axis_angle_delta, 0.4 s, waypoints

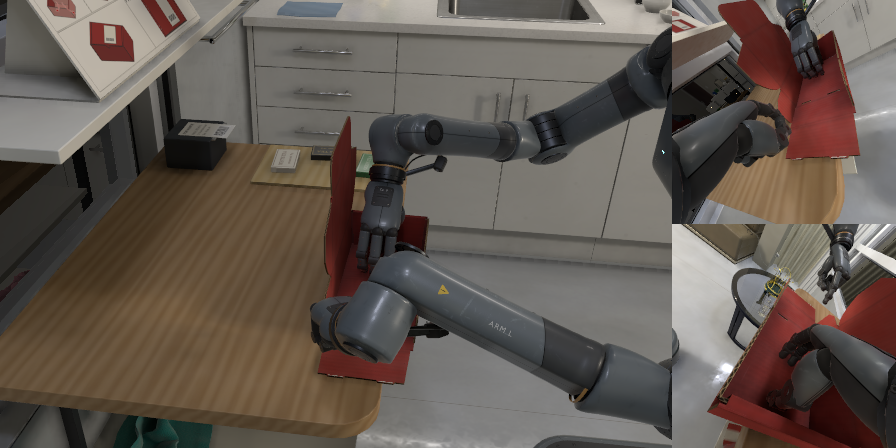R 562 -47 800, 0 -2 -100, 14 99 -2, 53, tips 17 12 124, 27 82 125, 6 80 125, -16 81 121. L 607 253 831, 10 -19 -98, -44 87 -22, 0, tips 36 -78 95, 30 -110 120, 6 -40 65, -13 -38 59. Base. Camera 530 997 1487, 10 -85 -51, -99 -12 1

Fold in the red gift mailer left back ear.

right position: 0.0 -0.3 -0.8; rotation: -0.94 0.34 0.01 1.3; gripper: 5.2; thumb: 0.0 0.0 0.0; index: 0.0 -0.4 0.0; middle: 0.0 0.3 0.1; ring: 0.0 0.0 0.0
left position: 4.7 -4.2 -2.2; rotation: 0.52 0.80 -0.29 0.1; thumb: -0.1 0.0 -0.1; index: 0.0 0.0 0.0; middle: 0.0 0.0 0.0; ring: 0.0 0.0 0.0
base: 0.0 0.0 0.0
